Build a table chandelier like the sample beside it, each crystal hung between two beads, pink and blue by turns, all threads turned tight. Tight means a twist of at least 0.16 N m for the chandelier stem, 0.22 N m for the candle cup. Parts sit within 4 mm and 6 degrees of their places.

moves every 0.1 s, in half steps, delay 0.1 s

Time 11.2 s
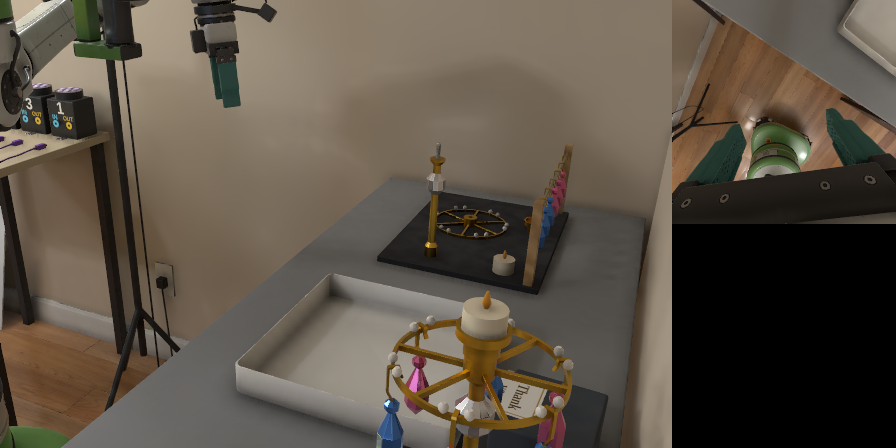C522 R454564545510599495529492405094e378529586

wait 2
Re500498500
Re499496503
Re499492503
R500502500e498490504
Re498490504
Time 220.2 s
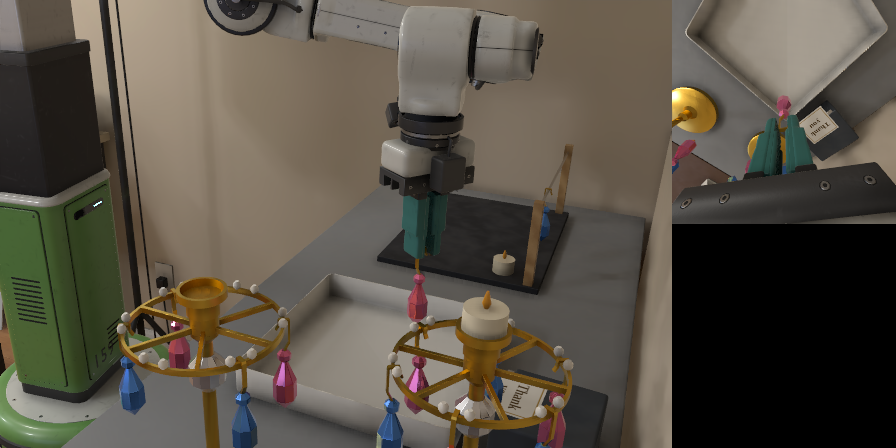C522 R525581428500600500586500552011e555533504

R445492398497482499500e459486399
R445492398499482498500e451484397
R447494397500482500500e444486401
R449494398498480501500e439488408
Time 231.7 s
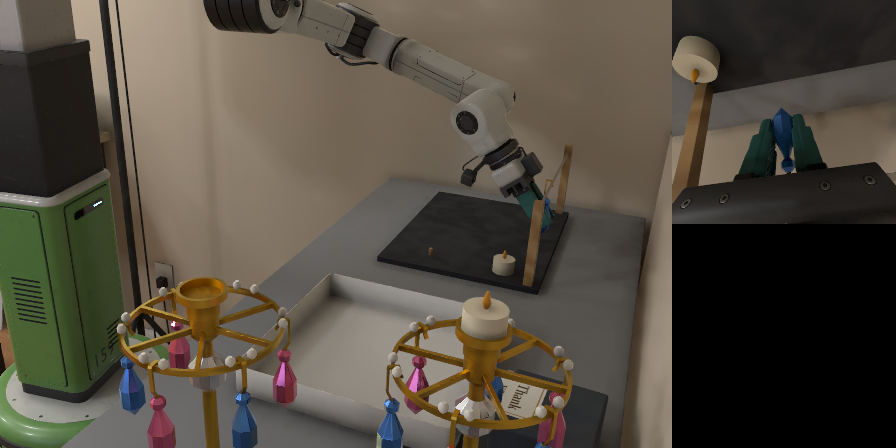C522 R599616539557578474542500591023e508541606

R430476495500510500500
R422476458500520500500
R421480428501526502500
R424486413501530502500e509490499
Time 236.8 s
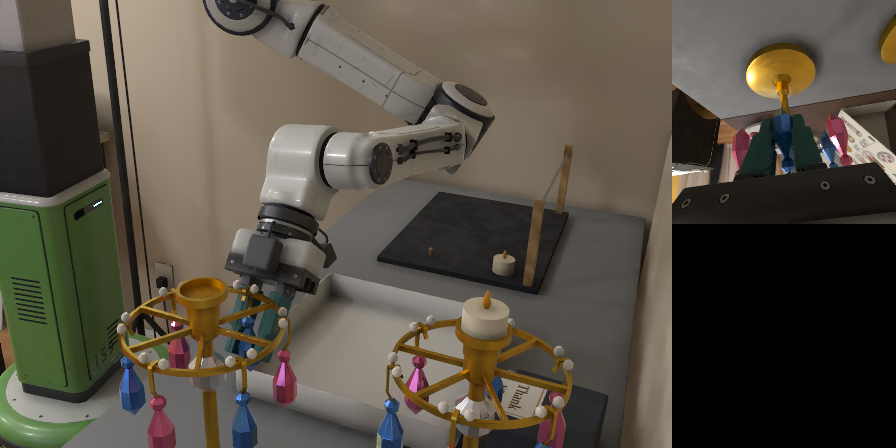C522 R478602407474578443591500459023e546560504

R498500501500502500519
R500500500
hold
hold
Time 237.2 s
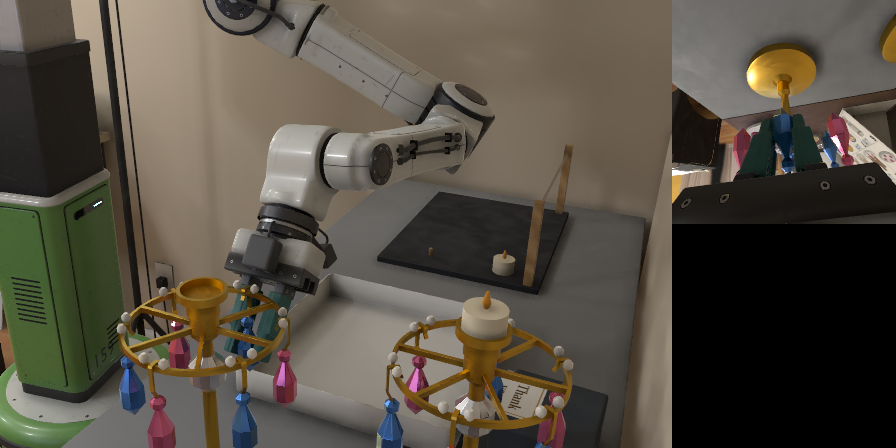C522 R478602407474578443591500458023e546560504

hold
hold
hold
hold
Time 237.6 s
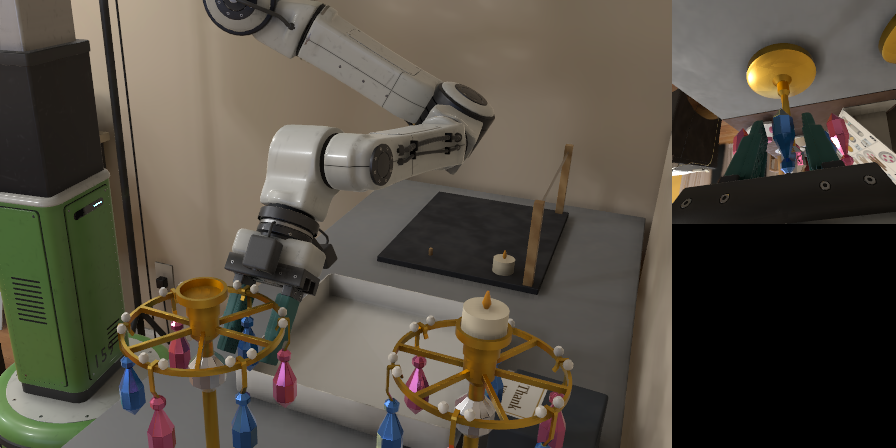C522 R478602407474578443591500458042e546560504

R502496503
R512478525
R525460550500498500514
R539460567500492500500e526476573
R548472574501486502500e521482587
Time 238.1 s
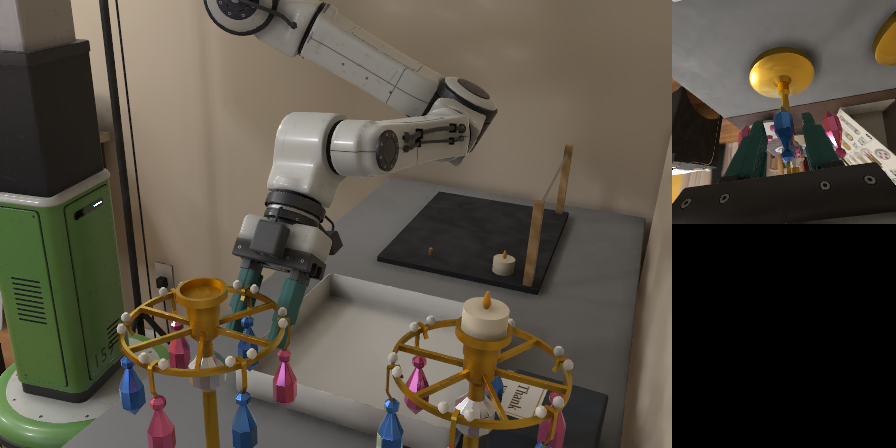C522 R481598412474578443591500458042e548559509

R562488582503474501500e511496607
R572502588503466501500e499504621
R576512590503462501500e487506628
R577512589503460501500e478504629
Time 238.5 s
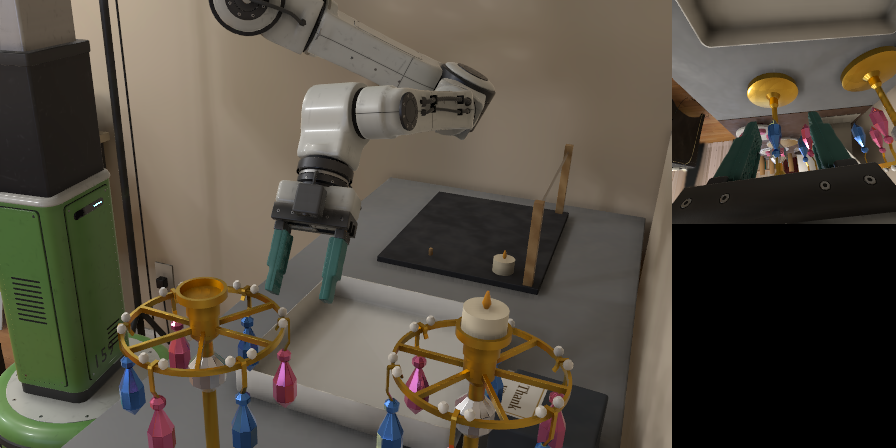C522 R493595429484578440597501475056e551557531

R579512591503460501500e467500626
R579512591504460502500e461494624
R580512590504460502500e453490622
R579512591504460500500e446486615
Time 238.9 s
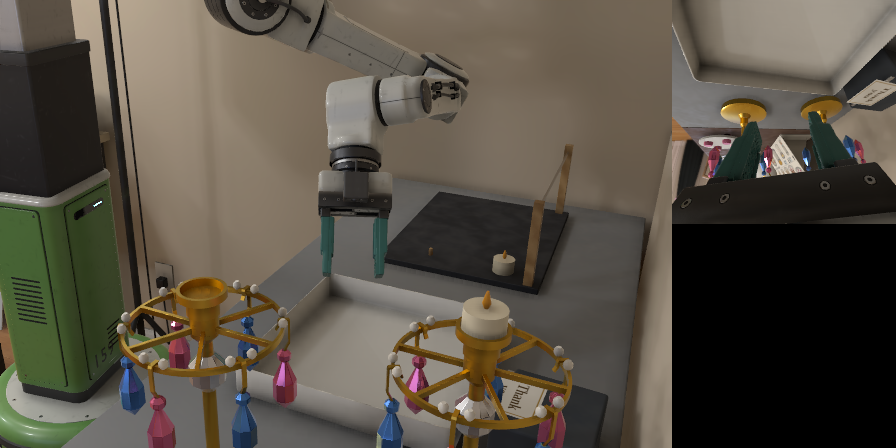C522 R510597448500579439600502504056e544557559

R578512594504460500500e441482609
R580512593503460501500e436478600
R580512593503460501500
R577512592503460501500
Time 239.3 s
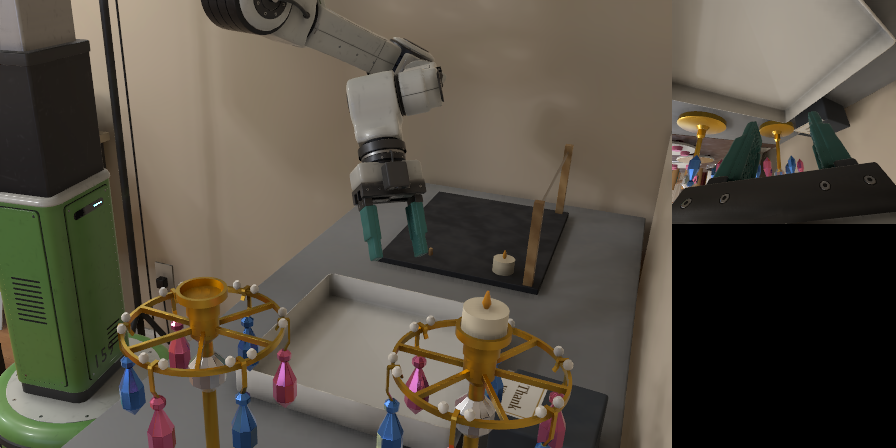C522 R526600468517581443595503533056e532554583

R578512594503460501500
R578512594503460501500
R578512594505460501500
R576512595505460501500
